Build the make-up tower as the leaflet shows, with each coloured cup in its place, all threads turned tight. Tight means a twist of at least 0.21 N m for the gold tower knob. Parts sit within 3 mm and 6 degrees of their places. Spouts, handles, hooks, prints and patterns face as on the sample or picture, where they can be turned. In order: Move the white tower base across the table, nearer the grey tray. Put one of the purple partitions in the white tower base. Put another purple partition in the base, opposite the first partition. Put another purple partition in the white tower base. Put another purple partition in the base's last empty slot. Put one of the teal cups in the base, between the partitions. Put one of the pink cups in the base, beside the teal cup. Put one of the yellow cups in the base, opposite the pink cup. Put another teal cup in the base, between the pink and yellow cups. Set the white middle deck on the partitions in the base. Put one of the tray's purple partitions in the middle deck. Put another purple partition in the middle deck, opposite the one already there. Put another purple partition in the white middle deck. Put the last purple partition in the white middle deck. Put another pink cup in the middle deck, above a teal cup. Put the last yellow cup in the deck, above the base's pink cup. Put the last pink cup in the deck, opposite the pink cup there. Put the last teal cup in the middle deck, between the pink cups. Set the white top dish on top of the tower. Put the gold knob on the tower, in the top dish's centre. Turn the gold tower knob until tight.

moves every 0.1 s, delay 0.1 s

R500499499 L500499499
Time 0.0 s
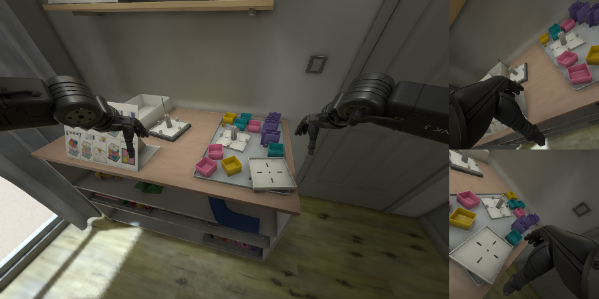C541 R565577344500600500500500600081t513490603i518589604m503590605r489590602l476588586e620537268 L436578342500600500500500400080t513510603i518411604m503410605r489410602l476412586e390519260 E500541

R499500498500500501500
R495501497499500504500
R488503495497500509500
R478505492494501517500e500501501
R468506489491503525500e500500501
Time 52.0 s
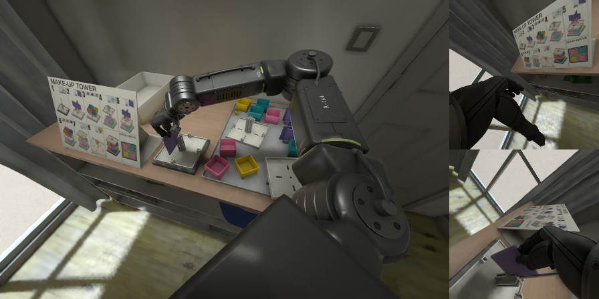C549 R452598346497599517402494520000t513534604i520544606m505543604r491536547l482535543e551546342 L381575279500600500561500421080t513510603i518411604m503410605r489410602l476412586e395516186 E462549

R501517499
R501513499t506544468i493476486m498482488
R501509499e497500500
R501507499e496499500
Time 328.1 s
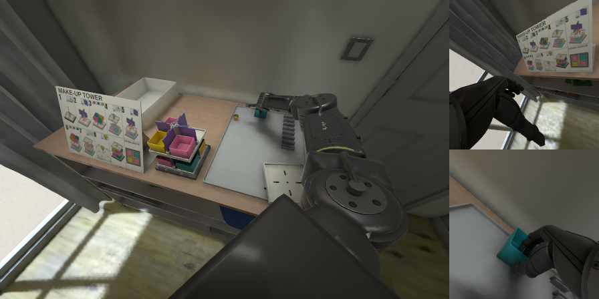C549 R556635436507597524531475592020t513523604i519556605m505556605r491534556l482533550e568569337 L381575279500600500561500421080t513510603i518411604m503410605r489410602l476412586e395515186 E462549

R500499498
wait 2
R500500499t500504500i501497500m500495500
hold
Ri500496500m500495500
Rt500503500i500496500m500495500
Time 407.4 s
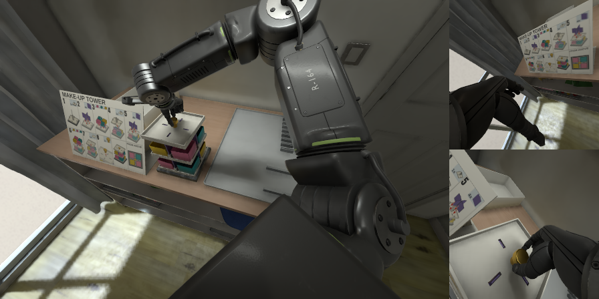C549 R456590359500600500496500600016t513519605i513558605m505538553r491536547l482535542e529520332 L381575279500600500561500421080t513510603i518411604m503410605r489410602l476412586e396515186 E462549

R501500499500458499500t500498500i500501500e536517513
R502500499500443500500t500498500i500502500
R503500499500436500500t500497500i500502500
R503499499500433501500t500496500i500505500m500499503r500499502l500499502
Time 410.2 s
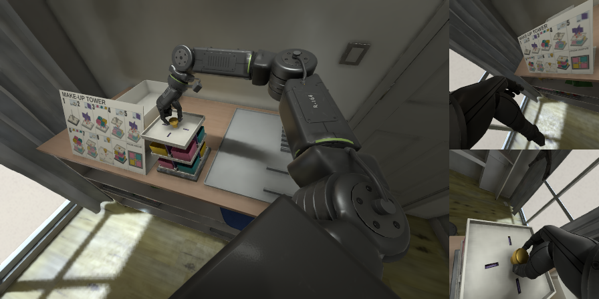C549 R456591359503600501405503470015t512520604i513559605m505537560r491534554l482533549e547542341 L381575279500600500561500421080t513510603i518411604m503410605r489410602l476412586e396515186 E462549

R501499498500573502500i503481494m500500497r500500498l501500498
R500499498500574502500r500500498
R500499499501574502500m500500497r500500498l500500498
R500499499502575502500
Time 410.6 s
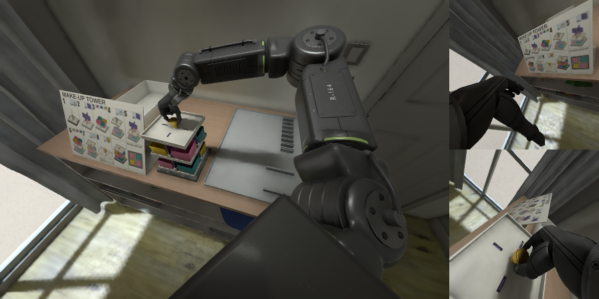C549 R456591359503600498413503549015t511520604i513559605m505537557r491534552l483533546e548530338 L381575279500600500561500421080t513510603i518411604m503410605r489410602l476412586e396515186 E462549

R500498500502575502500t505518495m500500498r500500498l500500498
R500498500502576501500m500500498r500500498
R500498500502575500500
R500498499502563500500m500501498r500501498l500501499
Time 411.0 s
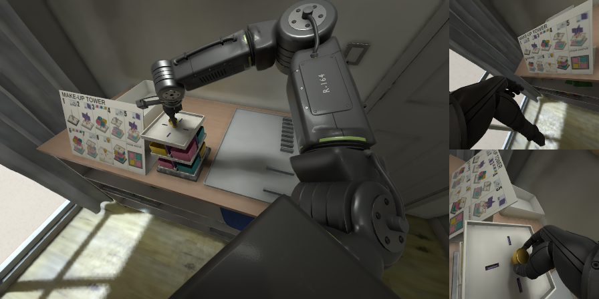C549 R456591359499600497477502597015t511520604i513558605m505537554r492534550l482534544e533524335 L381575279500600500561500421080t513510603i518411604m503410605r489410602l476412586e395515186 E462549

R500499499502541499500
hold
hold
hold
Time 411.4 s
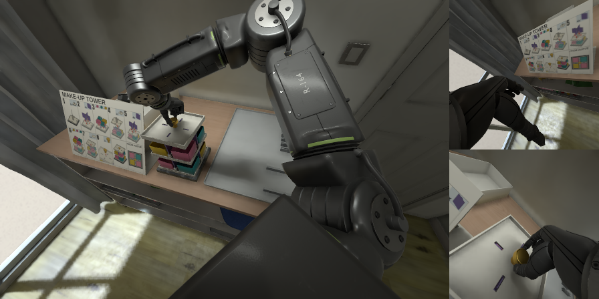C549 R456591359499600499522501598016t511520604i513558605m505538553r492535548l482534544e524522333 L381575279500600500561500421080t513510603i518411604m503410605r489410602l476412586e396515186 E462549

hold
Rt506519495r500501499l500501499e496495496
Re493489492
Re490482486
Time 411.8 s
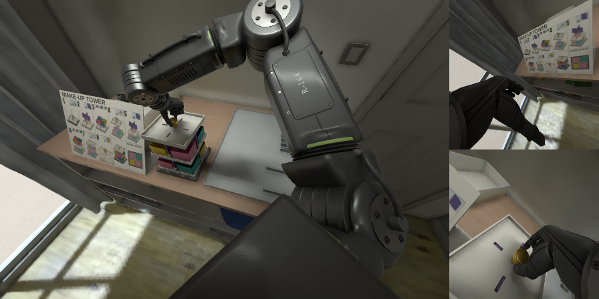C549 R456591359499600500523501597016t511520604i513558605m505538553r492535548l482535543e523521332 L381575279500600500561500421080t513510603i518411604m503410605r489410602l476412586e395515186 E462549

Re488479483
hold
hold
hold
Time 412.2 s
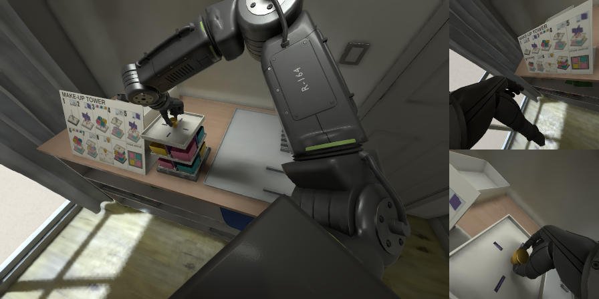C549 R456591359499600500523501597016t512520604i513558605m505538553r492536547l482535543e520516328 L381575279500600500561500421080t513510603i518411604m503410605r489410602l476412586e395515186 E462549

hold
hold
R499498500500499499500t504512497i501489497e496498497
R499498500501495499500t500502500i500498500
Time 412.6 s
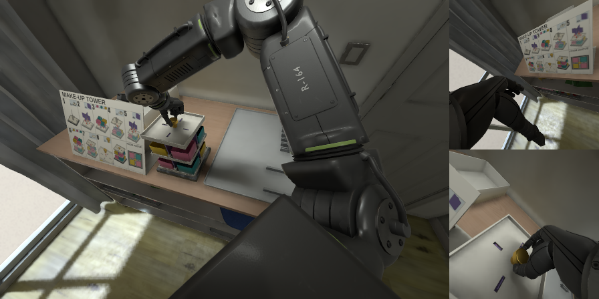C549 R456591359499600499523501597016t512520604i513558605m505538553r492536547l482535543e520515327 L381575279500600500561500421080t513510603i518411604m503410605r489410602l476412586e395515186 E462549

R499498500501478499500t500499500i500501500
R500499499501459499500t500499500i500502500e536509516
R500499498500445499500t501498500i501502500e556528529
R502499498500438500500t500498500i500503500e564543533
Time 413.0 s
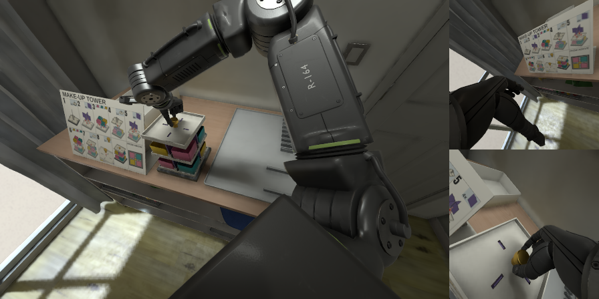C549 R456591359501600500488500599019t512518605i513561605m505538553r492536547l482535543e529517331 L381575279500600500561500421080t513510603i518411604m503410605r489410602l476412586e396515186 E462549

R503498500500436501500t500495500i500505500m500499503r500500501l500499502e562547528
R504498501501436501500t501497500i500504500m500500505r500497503
R503499501501436501500t501498500i500502500m500500505r500499505l501498505
R502499500501435501500m500500505r500499503l500499502
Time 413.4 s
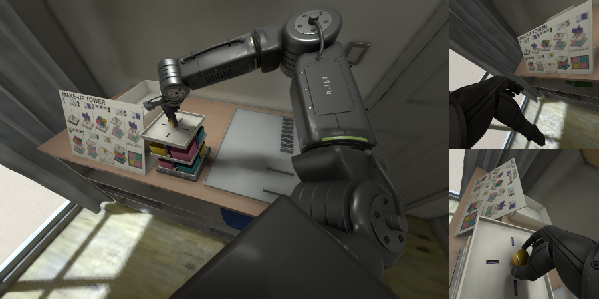C549 R456591358502600500426501568025t512514605i513565605m505537557r492534550l482534545e546530338 L381575279500600500561500421080t513510603i518411604m503410605r489410602l476412586e395515186 E462549

R501499500500435501500m500499504r500500502l501498503
R501498501500435502500m500499504r500500502l501499502
R501498501500436502500
R501498500499435502500r500500502e479529508
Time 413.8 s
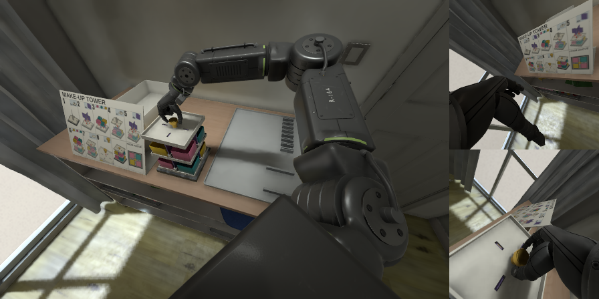C549 R456590359502600501400502503024t513514605i513565605m505536562r492534553l483532548e550541341 L381575279500600500561500421080t513510603i518411604m503410605r489410602l476412586e395515186 E462549

R500499499499435502500r500500502l500500501
R500499498499438502500l500500501e457516504
R500499498499454502500l500500501
R500499498r500500501
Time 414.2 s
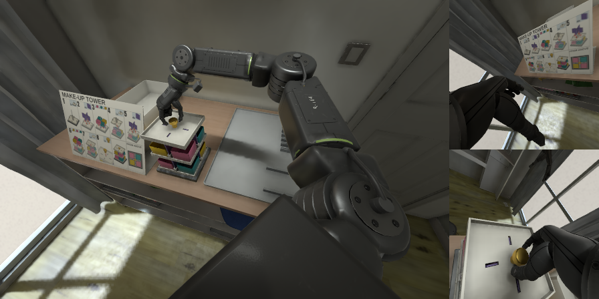C549 R456591359500600500420500441024t513514605i513565605m505536562r492534555l482532549e540547342 L381575279500600500561500421080t513510603i518411604m503410605r489410602l476412586e396515186 E462549

Rl500500501
hold
hold
hold
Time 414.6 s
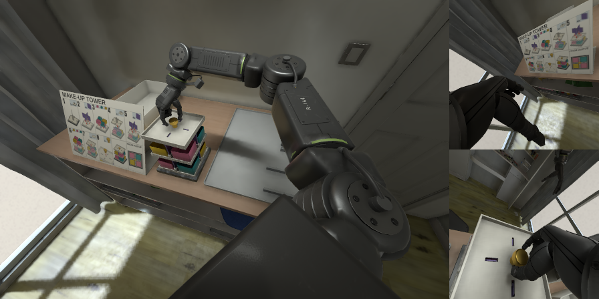C549 R456590359500600500425500433024t513514605i513565605m505536562r492534555l482532550e537547342 L381575279500600500561500421080t513510603i518411604m503410605r489410602l476412586e396515186 E462549

Rt500505500i500495500
R502500499500501500500
R502500499500502500500t500505500i500495500
R502500499500503500500t500505500i500495500
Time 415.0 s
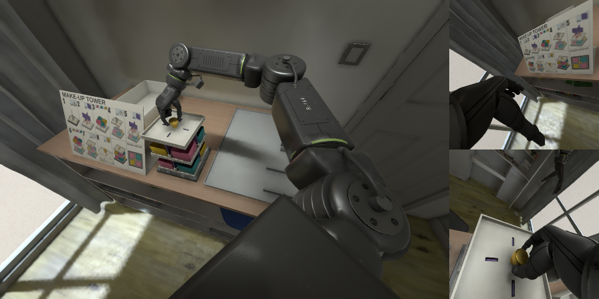C549 R456591359500600500425500434018t513518605i513560605m505536562r492534555l482532550e538547342 L381575279500600500561500421080t513510603i518411604m503410605r489410602l476412586e396515186 E462549

R502500500501515500500t500500499i500495500
R501500500501534499500t500503499i500496499
R501500499500552500500t501510497i501490497m500500498r500500498l500501498
R501499499500563500500t502517496i502483495m500500497l501500498
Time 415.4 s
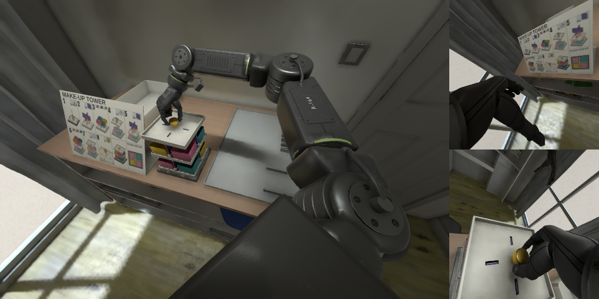C549 R456591359502600501409502459017t512519604i513559605m505536562r492534555l482533550e544546342 L381575279500600500561500421080t513510603i518411604m503410605r489410602l476412586e396515186 E462549

R501499499500568502500t502518496i502482495r500500497
R501499499500569502500m500500497l501500498
R501499498500569502500m500500497r500500498
R500499498500569502500t501516496r500500498l500500498
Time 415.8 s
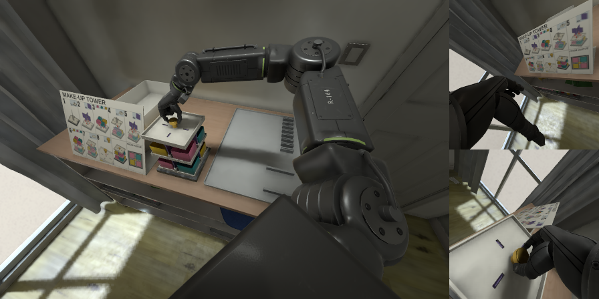C549 R456591359502600500405502533015t512521604i513560605m506537558r492534552l483533547e551536340 L381575279500600500561500421080t513510603i518411604m503410605r489410602l476412586e395515186 E462549

R500499499501569502500t502515496m500500497r500500498l500500498
R500498500502570502500
R500498500502570501500m500500498r500500498l500500498
R500498501502570500500m500500498r500500498
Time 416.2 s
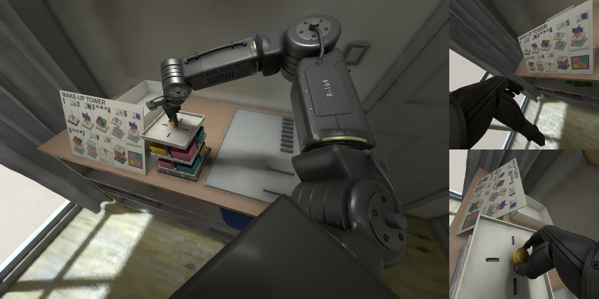C549 R456591359501600498455502589015t512521604i513559605m506537555r492534550l483533545e541529338 L381575279500600500561500421080t513510603i518411604m503410605r489410602l476412586e395515186 E462549

R500498500502559500500
R501498500502538500500
R501499499t502518495m500501499r500501499l500501499
hold
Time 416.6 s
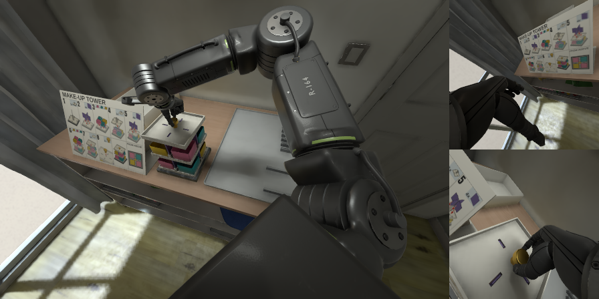C549 R456591359500600500504500600016t511519604i513558605m506537553r492534549l482533544e530527336 L381575279500600500561500421080t513510603i518411604m503410605r489410602l476412586e396515186 E462549

hold
hold
Rt503517495r499501499l500501499e496494496
Re494487493
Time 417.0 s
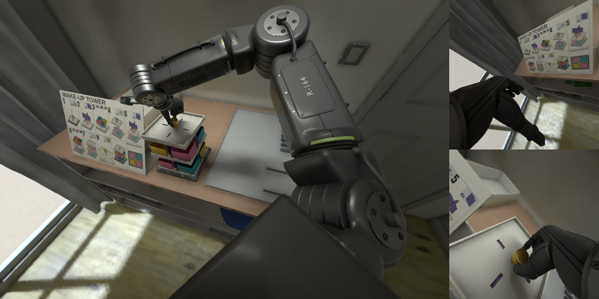C549 R456591359500600500505500600016t511520604i513558605m506538553r492534548l482534543e529527336 L381575279500600500561500421080t513510603i518411604m503410605r489410602l476412586e396515186 E462549

Re492480488
Re490476486
hold
hold
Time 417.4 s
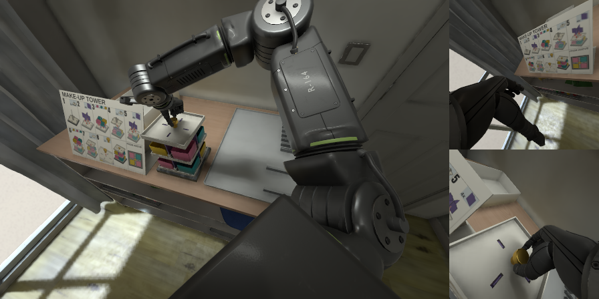C549 R456591359500600500505500600016t512520604i513558605m506538553r491535547l482535543e527520332 L381575279500600500561500421080t513510603i518411604m503410605r489410602l476412586e396515186 E462549

hold
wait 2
Rt502511498i501489497r500501500
R501498499500495500500t500503500i500497500r500501500e501498499
R501498499500477500500t500499500i500501500r500499500e517500503
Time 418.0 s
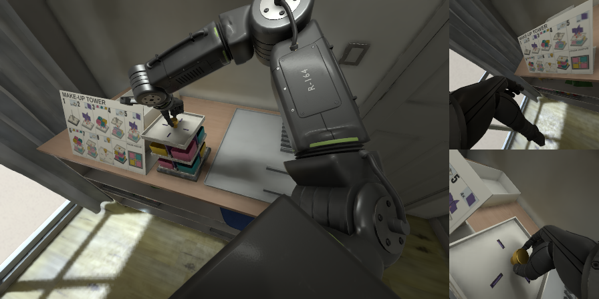C549 R456591359500600500505500600016t512519604i512558605m506538553r491535547l482535543e527519332 L381575279500600500561500421080t513510603i518411604m503410605r489410602l476412586e396515186 E462549

R500499499500456500500t500499500i500501500r500499500e538515513
R501499499500441500500t500498500i500502500e554532521
R503500499500434500500t500498500i501502500
R504499500501431501500t500496500i500504500m500499502r500500502l500500501
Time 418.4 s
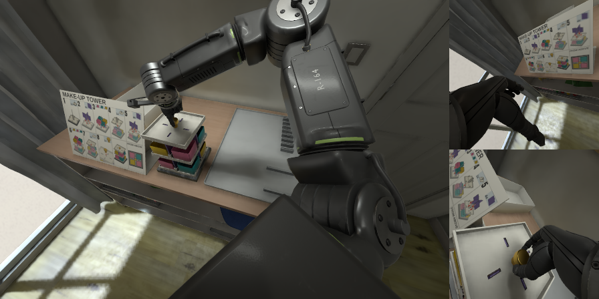C549 R456590359501600499460501592019t512517604i512561606m506538553r492535547l482535543e541525337 L381575279500600500561500421080t513510603i518411604m503410605r489410602l476412586e396515186 E462549

R503499500501430501500t501497500m500500505r500501504l500499504
R501499500500430502500m500500505r500499505
R501498500500430502500i500501500m500500505r500499503l501498503
R501498501500430502500m500500505r500500502l501498503
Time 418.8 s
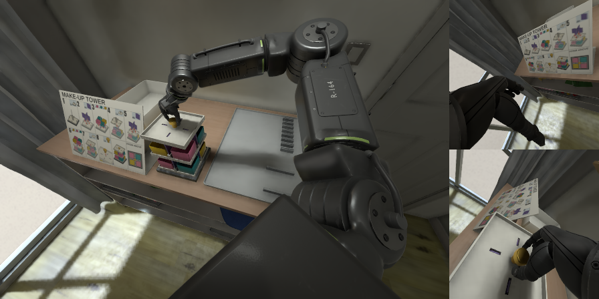C549 R456591358503600500407503537024t512514604i512564606m506537558r492534551l482534546e550536340 L381575279500600500561500421080t513510603i518411604m503410605r489410602l476412586e395515186 E462549

R501498501500430502500m500499504r500500502e481534510
R501499500499429502500
R500499498498432503500r500500502l500500501e455519505
R500499497498450503500r500500502
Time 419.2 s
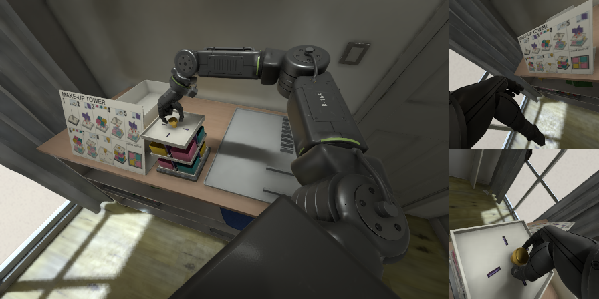C549 R456591359502600501407502462024t512514604i512565606m506536562r492534554l482532549e543546342 L381575279500600500561500421080t513510603i518411604m503410605r489410602l476412586e395515186 E462549

hold
Rl500501501
hold
hold
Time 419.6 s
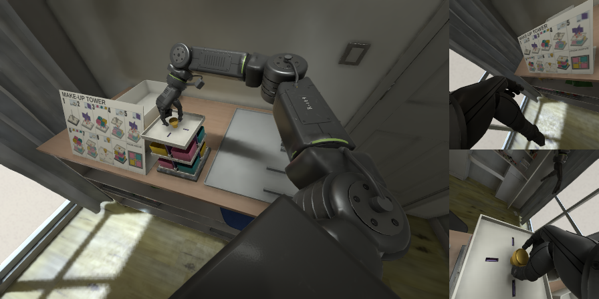C549 R456591359500600500425499434024t512514604i512565606m506536562r492534555l482532549e538547342 L381575279500600500561500421080t513510603i518411604m503410605r489410602l476412586e396515186 E462549

hold
R500500500t500505500i500494500
R500500500501501499500
R500500500501502499500i500494500
